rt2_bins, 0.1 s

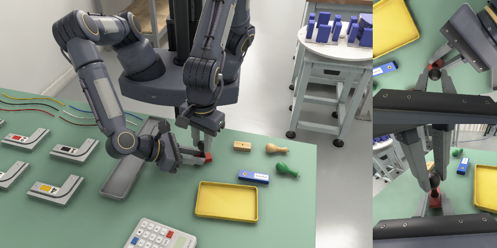R 479 135 21, -35 81 -48, 92 40 -1, 24. L 476 146 70, 0 0 -100, -46 -89 0, 26. Camera 1052 233 658, -73 -16 -66, -18 98 -5

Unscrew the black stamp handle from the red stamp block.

0 128 128 128 128 128 128 255 128 128 127 128 128 128 255
